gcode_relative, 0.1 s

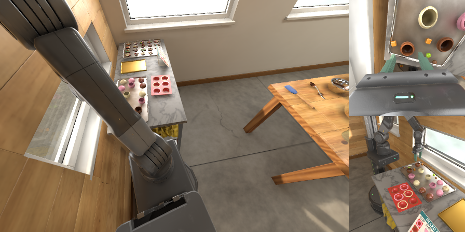R 436 144 88, 0 0 -100, 15 -99 0, 62. Base. Camera -102 -25 692, 52 -21 -83, -37 -93 0

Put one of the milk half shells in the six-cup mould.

G91 G1 X-0.1 Y-0.1 Z-5.2 A-0.1 B0.1 C-0.1 S61.7
